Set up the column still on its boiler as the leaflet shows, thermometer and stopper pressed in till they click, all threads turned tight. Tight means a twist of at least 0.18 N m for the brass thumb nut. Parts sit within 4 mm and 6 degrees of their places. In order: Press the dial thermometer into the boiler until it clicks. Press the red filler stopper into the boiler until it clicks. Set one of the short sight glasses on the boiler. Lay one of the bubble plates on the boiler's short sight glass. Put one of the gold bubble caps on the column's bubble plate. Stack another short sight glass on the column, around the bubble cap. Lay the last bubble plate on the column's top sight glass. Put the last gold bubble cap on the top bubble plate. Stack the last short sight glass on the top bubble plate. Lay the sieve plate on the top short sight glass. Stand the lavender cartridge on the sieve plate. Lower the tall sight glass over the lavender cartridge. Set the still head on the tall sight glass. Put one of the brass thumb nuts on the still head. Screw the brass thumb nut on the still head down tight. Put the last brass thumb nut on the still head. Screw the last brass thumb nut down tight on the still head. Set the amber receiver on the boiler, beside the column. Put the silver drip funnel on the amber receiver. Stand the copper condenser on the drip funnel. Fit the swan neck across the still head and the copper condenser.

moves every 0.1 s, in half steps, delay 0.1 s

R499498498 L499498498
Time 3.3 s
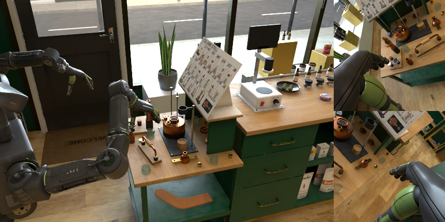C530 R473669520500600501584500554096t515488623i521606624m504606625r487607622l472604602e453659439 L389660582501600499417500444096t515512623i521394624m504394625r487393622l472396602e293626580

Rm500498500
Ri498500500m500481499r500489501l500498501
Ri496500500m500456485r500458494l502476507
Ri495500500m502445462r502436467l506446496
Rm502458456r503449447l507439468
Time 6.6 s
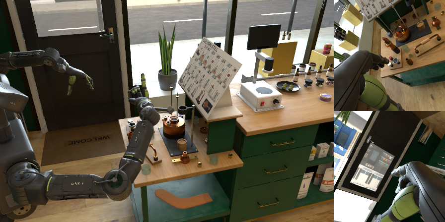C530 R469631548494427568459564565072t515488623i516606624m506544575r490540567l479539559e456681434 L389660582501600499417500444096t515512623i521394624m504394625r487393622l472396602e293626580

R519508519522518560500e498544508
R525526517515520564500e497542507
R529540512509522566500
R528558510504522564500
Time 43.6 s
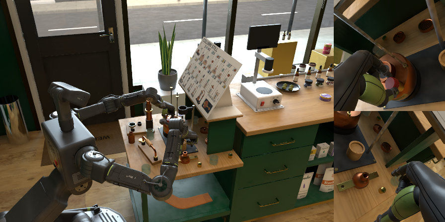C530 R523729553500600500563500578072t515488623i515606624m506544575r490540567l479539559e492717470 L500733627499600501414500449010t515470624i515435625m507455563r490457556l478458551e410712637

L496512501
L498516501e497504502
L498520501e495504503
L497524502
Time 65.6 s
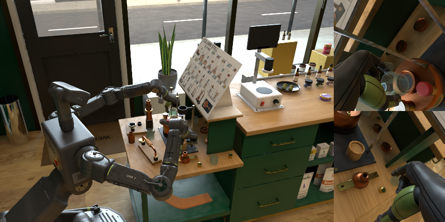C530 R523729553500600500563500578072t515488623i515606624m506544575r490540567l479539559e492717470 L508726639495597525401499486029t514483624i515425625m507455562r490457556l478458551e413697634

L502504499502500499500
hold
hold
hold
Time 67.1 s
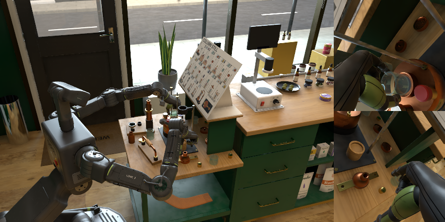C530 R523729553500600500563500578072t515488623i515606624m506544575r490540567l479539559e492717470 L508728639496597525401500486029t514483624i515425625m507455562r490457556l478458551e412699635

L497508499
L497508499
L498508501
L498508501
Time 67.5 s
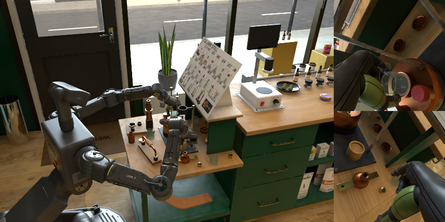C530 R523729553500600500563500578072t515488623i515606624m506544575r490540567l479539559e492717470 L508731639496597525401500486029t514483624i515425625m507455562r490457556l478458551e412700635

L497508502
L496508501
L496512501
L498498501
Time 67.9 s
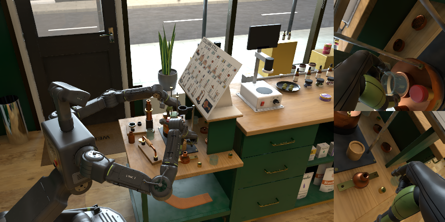C530 R523729553500600500563500578072t515488623i515606624m506544575r490540567l479539559e492717470 L508731639497597526401501486028t513483624i515425625m507455562r490457556l478458551e412701635

hold
L498498501
hold
hold
hold
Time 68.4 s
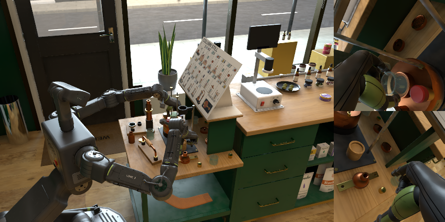C530 R523729553500600500563500578072t515488623i515606624m506544575r490540567l479539559e492717470 L508731639496597525401500486028t513483624i515425625m507455562r490457556l478458551e412701635

hold
Lt503484497i502515497
Lt501494499i501505499
Lt500501500i500499500
Lt500503500i500497500
Lt500505500i500495500
Lt501508500i500491500m500501505r500502504l500501502
Lt501506500i500493500m500502507r500501504l501502505
Lt501503500i500497500m500501508r500502507l500501504
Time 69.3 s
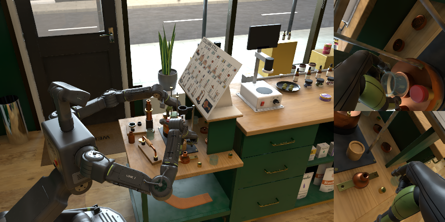C530 R523729553500600500563500578072t515488623i515606624m506544575r490540567l479539559e492717470 L508731639496597525401500486039t514490624i515416625m507456565r490458558l478459552e412701635

L496496501m500500506
L496484501498498497500m500500505r500500504l501501503
L496472498497496495500r500500502
L495464496497496495500r500500502l501501503
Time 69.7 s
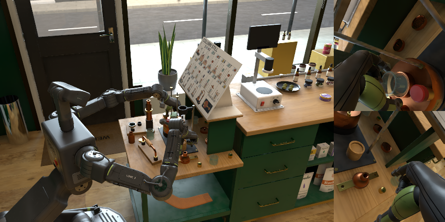C530 R523729553500600500563500578072t515488623i515606624m506544575r490540567l479539559e492717470 L508729639497597524401501485041t515492624i515415625m507457573r490459564l478461557e412700635

L495458496497494495500r500500502
L493454497497494495500r500500502
L491456497497494495500l500500501
L492472498
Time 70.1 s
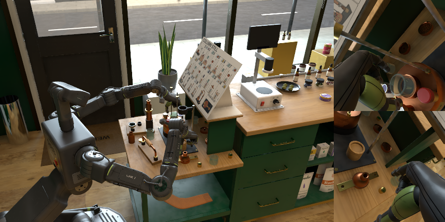C530 R523729553500600500563500578072t515488623i515606624m506544575r490540567l479539559e492717470 L508721638500598522402504481041t515492624i515415625m507457574r490459566l479461559e411696635

hold
hold
hold
hold
L486472497498496494500t500499500i500501500
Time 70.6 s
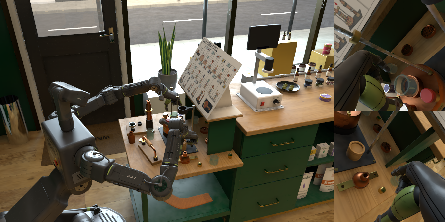C530 R523729553500600500563500578072t515488623i515606624m506544575r490540567l479539559e492717470 L507719638500598521402505479041t515492624i515415625m507457574r490459566l478461559e411695635

L472444494496490491500t500494500i500506500m500500499r500500499l501500499
L455428496492486488500t500499500i500501500m499500500l501500500
L439428501491482489500t500497500i500503500e459472532
L422436515488478489500t501500500i500499500e446476542
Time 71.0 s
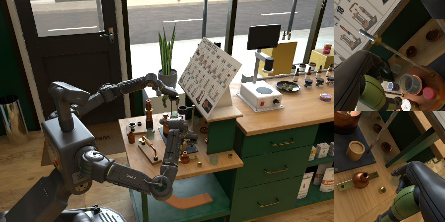C530 R523729553500600500563500578072t515488623i515606624m506544575r490540567l479539559e492717470 L501708637506598518405511472036t515489624i515418625m506457574r490459566l479461559e405691641

L412450533485474491500t500503500i500496500e435486547
L422472560481472493500t500506500i500494500
L445496584480472494500
L478526595479472497500t500506500i500495500
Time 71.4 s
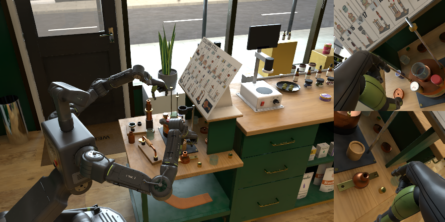C530 R523729553500600500563500578072t515488623i515606624m506544575r490540567l479539559e492717470 L485699646510599508413513452042t515492624i515414625m506457574r490459566l479461559e392691650

L504550595480476499500t500505500i500495500
L518570583483480499500
L521582572484482498500
L519590559488482496500
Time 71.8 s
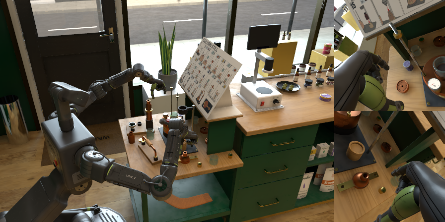C530 R523729553500600500563500578072t515488623i515606624m506544575r490540567l479539559e492717470 L485709663511599497422507438050t515497624i515409626m506457574r490459566l479461559e391696651

L517596551490482495500
L515600545490484495500e507544500
L514602541490484495500e506540498
L515598533492486495500
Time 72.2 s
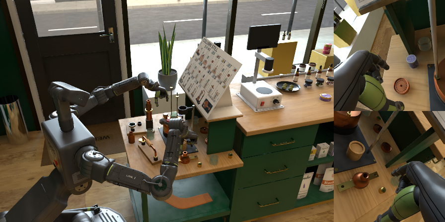C530 R523729553500600500563500578072t515488623i515606624m506544575r490540567l479539559e492717470 L490733675515598488431502427050t515498624i515408625m506457574r490459566l479461559e393708651

L511594528495486496500
L509580521497488495500
L507560515497490495500
L503532508
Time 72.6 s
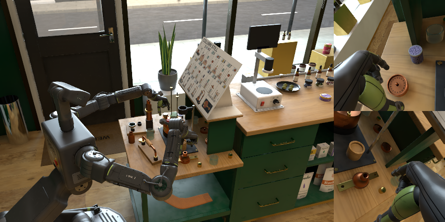C530 R523729553500600500563500578072t515488623i515606624m506544575r490540567l479539559e492717470 L493752681519597486439500421050t515498624i515408625m506457574r490459566l479461559e395716650

hold
hold
L497498499
L498502501
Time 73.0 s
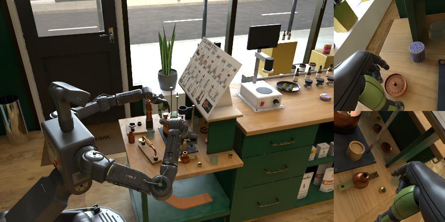C530 R523729553500600500563500578072t515488623i515606624m506544575r490540567l479539559e492717470 L494754682520597486440500420050t515498624i515408625m506457574r490459566l479461559e395717650

L501518504500496500500
L503536508499494498500
L503540508499494498500
L502534506499494498500
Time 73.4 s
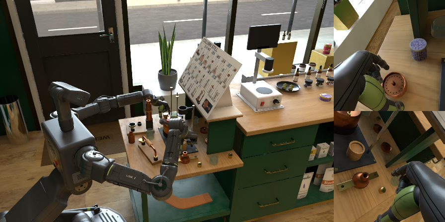C530 R523729553500600500563500578072t515488623i515606624m506544575r490540567l479539559e492717470 L494761683521597486443500418050t515498624i515408625m506457574r490459566l479461559e396720648

L501518502
hold
hold
Lt500495500i500505500
hold
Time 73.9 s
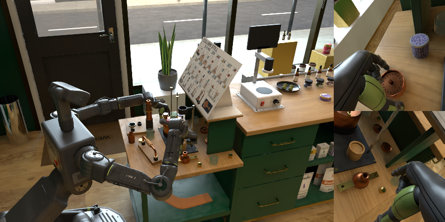C530 R523729553500600500563500578072t515488623i515606624m506544575r490540567l479539559e492717470 L495764683521597486444500417049t515497624i515409625m506457574r490459566l479461559e396721648

Lt500495500
Lt500495500i500504500
Lt500495500i500505500
hold
Lt500496500i500505500
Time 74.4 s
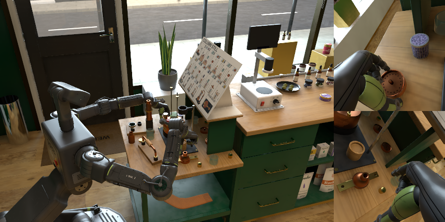C530 R523729553500600500563500578072t515488623i515606624m506544575r490540567l479539559e492717470 L495764683521597486444500417038t515490624i515416625m506457574r490459566l479461559e396721648

Lt500496500i500499500
Lt500501500i500501500
Lt501493500i501508500m501500499l500500499
Lt501486499i501517498m501500497r500500497l500500498
Lt502480497i502521497l501500497
Lt501480497m500500497r500500497
Lt501478497i502521497m500500497r500500497l501499497
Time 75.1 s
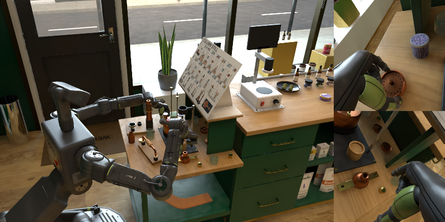C530 R523729553500600500563500578072t515488623i515606624m506544575r490540567l479539559e492717470 L495764683521597486444500417034t515487624i515420625m507457571r490459563l479461557e396721648

Lm500500497
Lm500500497r500500497l500500498
Lm500500497r500500497l500500498
L497494499
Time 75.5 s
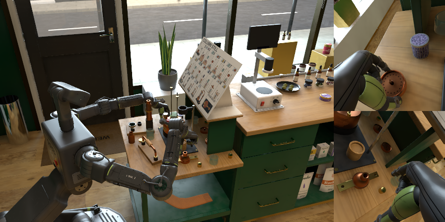C530 R523729553500600500563500578072t515488623i515606624m506544575r490540567l479539559e492717470 L495764683521597486444500417034t515487625i515420626m507457567r490460560l479461554e396721648

L496476498m500500497r500499497l500499498
L494454494498500501500
L489430483497500502500
L486416471495500503500m500499498r500499499l500499499e492462510
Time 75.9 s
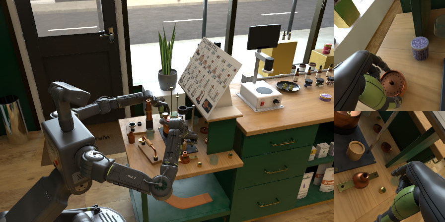C530 R523729553500600500563500578072t515488623i515606624m506544575r490540567l479539559e492717470 L494758683521597485444499417034t515487625i515420626m507457564r490459557l479460552e395718649

L484410458495498503500e492458510
L483410449e494460509
L482414440499496503500m500499500r499499499l500499500e496464505
L485416433501492504500e501462497
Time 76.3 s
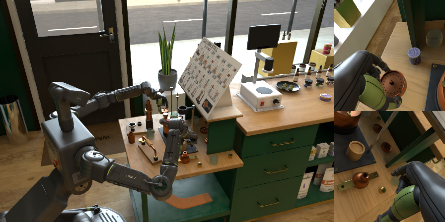C530 R523729553500600500563500578072t515488623i515606624m506544575r490540567l479539559e492717470 L491739673519597483445496416035t515487625i515420626m507456563r490458557l478459551e393709651

L488424427502492503500e510464493
L491430420504492502500e517464489
L494440413506490501500e521470484
L501448409504490499500e531470478
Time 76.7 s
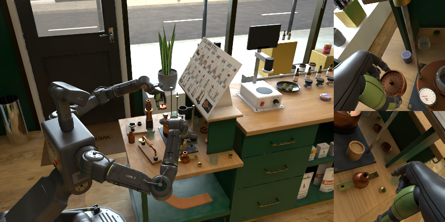C530 R523729553500600500563500578072t515488623i515606624m506544575r490540567l479539559e492717470 L489724657519597487451498413035t514487625i515420626m507455563r489457556l478458551e396702650

L510464410504490499500e540474469
L525474414503490498500e546478461
L548492431502490496500
L567504456501490497500
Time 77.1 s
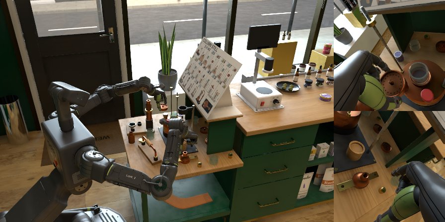C530 R523729553500600500563500578072t515488623i515606624m506544575r490540567l479539559e492718470 L493717638521597492458501409035t514487625i515420626m507455563r489457556l478458551e406698641

L563516495498494497500
L547522522495496496500
L529524529
L514520522498498497500t503478497
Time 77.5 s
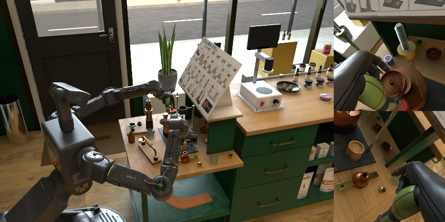C530 R523729553500600500563500578072t515488623i515606624m506544575r490540567l479539559e492718470 L506721638523597491462500407035t514487625i515420626m507455563r489457556l478458551e413699634

L505510511
hold
hold
hold
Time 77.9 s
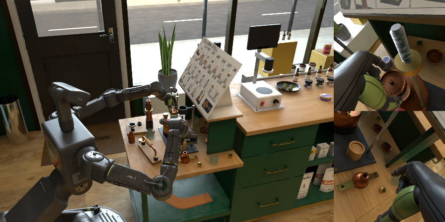C530 R523729553500600500563500578072t515488623i515606624m506544575r490540567l479539559e492718470 L507723640524597491463500407035t516487625i515420626m507455563r489457556l478458551e413700634

L497500499
L497502499501500497500
L497504499
L498506501
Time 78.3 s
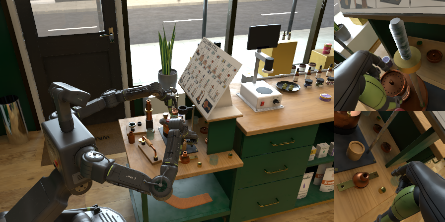C530 R523729553500600500563500578072t515488623i515606624m506544575r490540567l479539559e492718470 L508724639525596491463501407035t516487625i515420626m507455563r489457556l478458551e413700634

L498508501
L497508499
L496506501
L496506501
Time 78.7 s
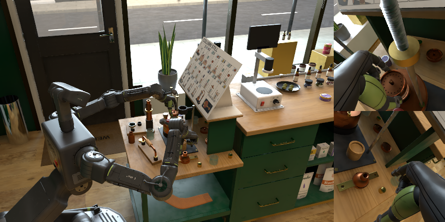C530 R523729553500600500563500578072t515488623i515606624m506544575r490540567l479539559e492718470 L508726640525596491463501407035t516487625i515420626m507455563r489457556l478458551e413702634

L497506499
L497506499t501479496
L498508501
L498498501
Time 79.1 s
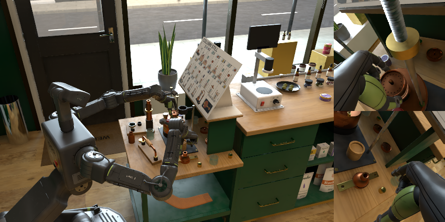C530 R523729553500600500563500578072t515488623i515606624m506544575r490540567l479539559e492718470 L508727639525596491463501407035t516487624i515420626m507455563r489457556l478458551e413703635

hold
hold
hold
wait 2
R502510513495498492500
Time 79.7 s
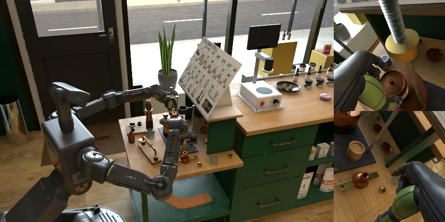C530 R523729553500600500563500578072t515488623i515606624m506544575r490540567l479539559e492718470 L508727640525596491463501407035t516487624i515419626m507455563r489457556l478458551e413702635

R504524528487496484500t500505501i500495501 Lt500484498i501516498
R507538541484496479500t500512501i500489501 Lt500495500i500505500
R511544543482496476500t500513501i500487501 L496496501t500501500i500499500
R513550542480494473500t500513500i500487500 L498480497504502499500t500503500i500497500
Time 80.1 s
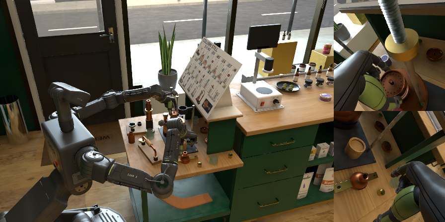C530 R525735559512599491561500579059t515496624i516597625m506544575r490540567l479539559e494720478 L508727640525596491463501407036t515488624i515419626m507455563r489457556l478458551e413702635

R518552538481494471500t500512500i500487500 L497460492510506501500t500505500i500495500
R525558524483494473500t500513500i500487500 L496436486517508501500t500509500i500491500m500501505r500500503l501502503
R531562511485496477500t500513500i500487500 L490424480520510501500t500507500i500493500m500501506r500501504l500501503
R531554496489496483500t500502500i500499500 L469418475522516500500t500503500i500497500m500500506r500502507l501502505
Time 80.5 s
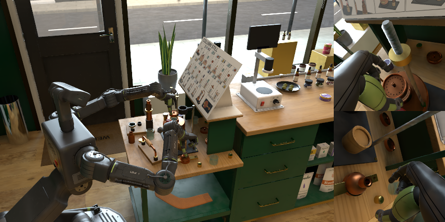C530 R531748565531592478558500582036t515511624i516581625m506544575r490540567l479539559e494724484 L507718638524597499459509409047t515495624i515411626m507456565r490458558l478459552e413696633

R527540490492498488500t501512499i501488499m500500498r500501498l500500499 L444424472523520499500m500500506r500501504l500501503
R515522490t500502500i500496500m500499500r500500499l500501500 L416438478520522501500m500501505r500499503l500500502e446474549
Rt499503500i499496500 L402458485514524503500r500500502l500500502e431480559
Rt500506499i500493499m501500500 L393474493509524503500m500500502e425494561
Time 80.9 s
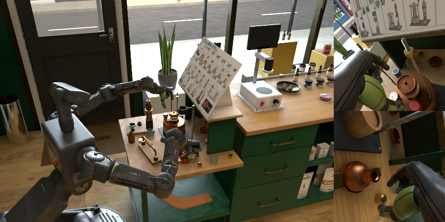C530 R537755564538589474557500582023t515520624i516572625m506543574r490540566l479539559e493726483 L494703633525596510446522419048t515496624i515410626m507456573r490458563l478460556e403690642

Rt502524494i503477493m500500497r500500497l500500498 L389486498508522505500r500500502
Rt500505499i500495499m500501500r500501500l500499500 L390494503506522506500r500500502l501500501
Rt499493501i498510502m500500501r500500501 L389502505503522505500l501500501
Rm500500502 L391514511503522508500r500501501
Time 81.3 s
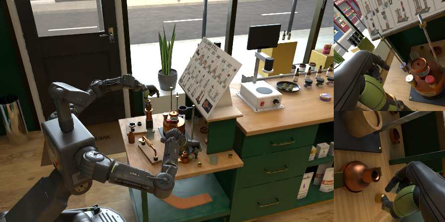C530 R537755564538589474557500582005t516532622i517560622m506544573r490540565l478539558e493727483 L471701632524596512432526431048t515496624i515410626m507456574r490459565l478460558e385693654

L394524521501524509500l500500501
L405540531499524510500
L417554537500524512500
L435560540500522512500e394534517
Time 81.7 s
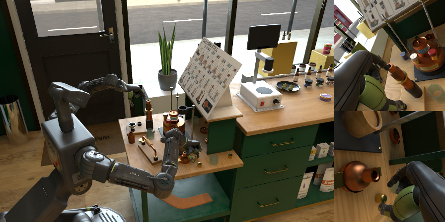C530 R536755564538589474557500582023t515520624i515573625m506543574r490540566l478539559e493727483 L450707637521597510420523444048t515496624i515410626m507456574r490460566l478460559e363701662

L450558540501520509500e409532507
L463546531500514507500e432524501
L476536522499510506500e450516499
L487518513499506503500e476512499
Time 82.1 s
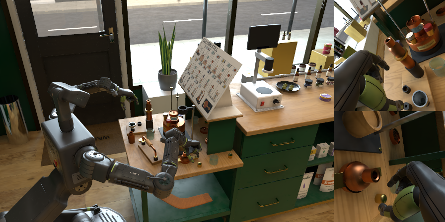C530 R536755564538589474557500582024t515520624i515573625m506543574r490540566l478539559e493727483 L440719645516598508412518455048t515496624i515410626m507456574r490460566l478460559e347706662

Le494506499
L499498498
hold
hold
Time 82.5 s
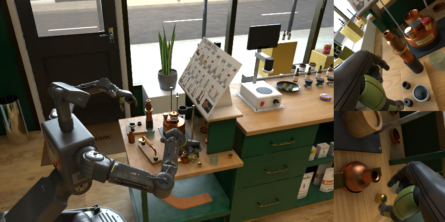C530 R536755564538589474557500582024t515520624i515573625m506543574r490540566l478539559e493727483 L439721646515599507412517457048t515496624i515410626m507456574r490460566l478460559e346707662

hold
hold
L501498497
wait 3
R509514492498500497500
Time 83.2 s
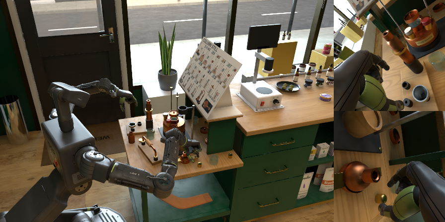C530 R536755564538589474557500582024t515520624i515573625m506543574r490540566l478539559e493727483 L439721646515599507412517457048t515496624i515410626m507456574r490460566l478460559e346707662

R519528485496498493500
R521530484496498493500
R517522486
R510512489499500498500
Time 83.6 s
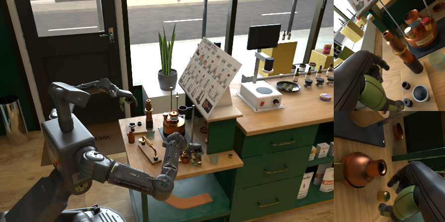C530 R541761561541587472556500583024t515520624i515573625m506543574r490540566l478539559e492729481 L439721646515599507412517457048t515496624i515410626m507456574r490460566l478460559e346707662

hold
hold
Rt500505500i500495500
hold
Ri500494500
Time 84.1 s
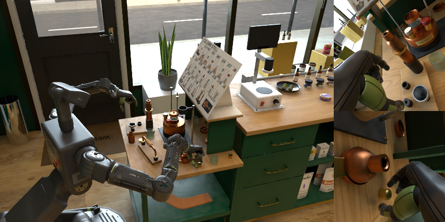C530 R541761561541587472556500583020t515522624i515571626m506543574r490540566l478539559e492729480 L439721646515599507412517457048t515496624i515410626m507456574r490460566l478460559e346707662

Rt500503501i500494500
Rt500503501i500494500
Rt500504500i500494500
Rt500506500i500494500
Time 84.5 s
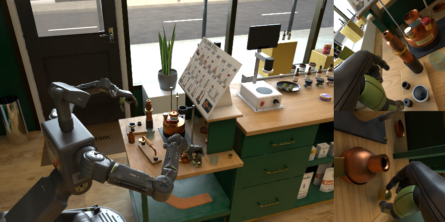C530 R541761561541587472556500583013t515526625i515564626m506543574r490540566l478539559e492729480 L439721646515599507412517457048t515496624i515410626m507456574r490460566l478460559e346707662

Rt500506500
Rt501507498i501493498m500500499r500500499
Rt501513496i502487495m500500497r500500497l501501498
Rt502518494i503481493
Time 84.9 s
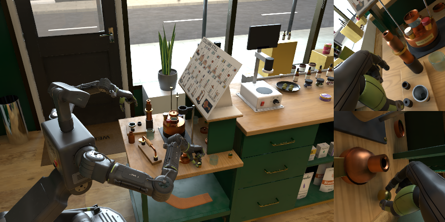C530 R541761561541587472556500583010t515528625i515562626m506543574r490540566l478539559e492729480 L439721646515599507412517457048t515496624i515410626m507456574r490460566l478460559e346707662

Rm500500497r500500497l501501497
Rt502520494i503482494m500500497r500500497
Ri503482493m500500497r500500497l500500498
Rt502521493i503481493m500500497r500500497l500500498
